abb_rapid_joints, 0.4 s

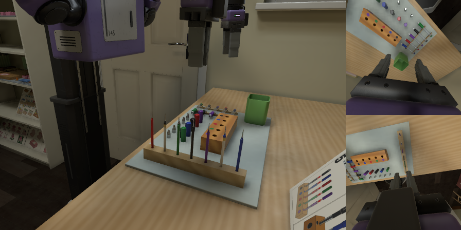R joints 130 53 55 103 -36 -101 74, 498 -262 272, 0 0 -100, -3 -100 0, 20. L joints 147 -3 30 92 -1 -68 81, 509 58 262, 5 4 -100, -43 90 2, 66. Torso joints 756. Base. Camera 630 -701 333, -36 86 -37, 92 40 2
T_ROB_R: MoveAbsJ [130.4,52.7,54.7,102.7,-36.4,-101.2,74.3], vmax, fine, tool0;
T_ROB_R: g_MoveTo 20.1;
T_ROB_L: MoveAbsJ [146.9,-2.9,29.7,91.5,-1.3,-68.2,81.5], vmax, fine, tool0;
T_ROB_L: g_MoveTo 65.9;
Set_torso [755.7];
Set_base [0.0,0.0,0.0];

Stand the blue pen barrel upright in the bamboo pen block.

T_ROB_R: MoveAbsJ [130.3,52.6,54.7,102.6,-36.4,-101.1,74.2], vmax, fine, tool0;
T_ROB_L: MoveAbsJ [141.9,-14.7,20.7,91.7,-1.4,-55.6,108.8], vmax, fine, tool0;
T_ROB_L: g_MoveTo 42.0;
